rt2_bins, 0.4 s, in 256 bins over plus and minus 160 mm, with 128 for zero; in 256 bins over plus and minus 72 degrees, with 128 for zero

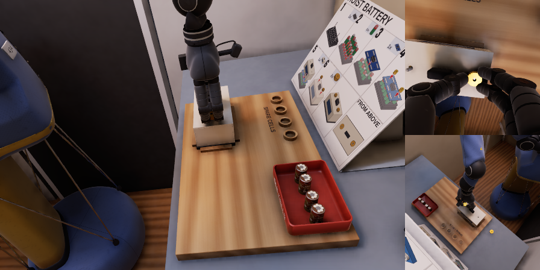R 536 -535 120, 0 0 -100, -43 -90 0, 14, tips 0 -18 176, 15 18 177, -15 18 177. Base. Camera 286 -1038 515, 30 71 -64, 86 -50 -15

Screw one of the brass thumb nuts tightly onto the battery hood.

0 129 127 128 128 128 53 255 128 128 128 128 128 128 128 128 128 128 128 128
